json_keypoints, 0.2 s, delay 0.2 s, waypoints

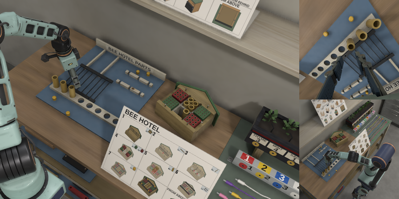R 507 208 137, 12 -8 -99, 49 87 -1, 38. Base. Camera -168 -488 1201, 57 27 -78, 53 -84 9
{"arm": {"points": [492.8, 217.2, 255.7, 492.8, 182.5, 137.2, 521.0, 233.2, 136.5]}, "base": [0.0, 0.0, 0.000]}

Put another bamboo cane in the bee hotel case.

{"arm": {"points": [486.3, 232.2, 241.1, 486.6, 198.5, 122.3, 513.9, 249.8, 122.0]}, "base": [0.0, -0.2, 0.000]}
